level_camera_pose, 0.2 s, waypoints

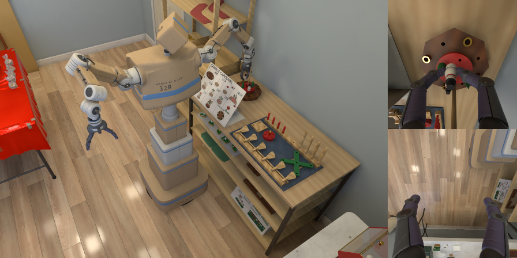R -446 1072 935, 0 100 0, 86 0 51, 126, tips 0 -74 146, 0 74 147. L 429 1296 1827, 2 100 -8, 82 3 57, 16, tips 0 14 145, 0 -18 146. Base. Camera 1417, 1 72 70, 100 -2 0
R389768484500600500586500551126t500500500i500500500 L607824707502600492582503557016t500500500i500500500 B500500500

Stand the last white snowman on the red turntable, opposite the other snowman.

L612830709501600492590502544002t500486494i500522491
